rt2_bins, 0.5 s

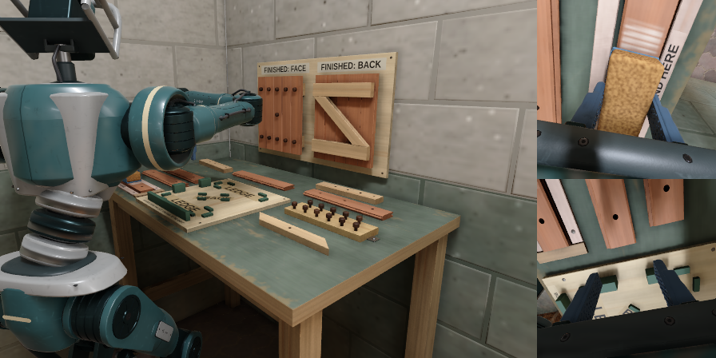R 476 -46 113, 0 0 -100, 79 -61 0, 66. L 502 192 38, 1 1 -100, -79 61 0, 51. Base. Camera -668 -589 361, 95 20 -26, 20 -98 -1

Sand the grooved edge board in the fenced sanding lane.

0 128 128 128 128 128 128 102 127 127 128 128 128 128 160 128 128 128
